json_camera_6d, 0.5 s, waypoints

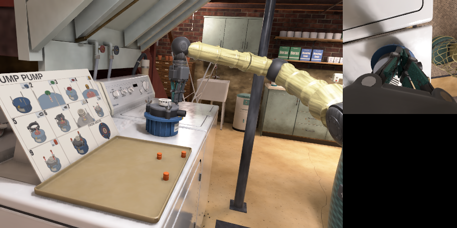R 25 -72 1094, -8 97 24, 70 22 -67, 3. Camera 342, 7 -97 -24
{"arm": {"position": [0.025, -0.072, 1.094], "rotation": [0.706, -0.114, 0.699, 0.704, 0.221, -0.675], "gripper": 0.003}}

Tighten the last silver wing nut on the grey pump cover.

{"arm": {"position": [0.026, -0.070, 1.099], "rotation": [0.729, -0.105, 0.676, 0.680, 0.223, -0.698], "gripper": 0.036}}
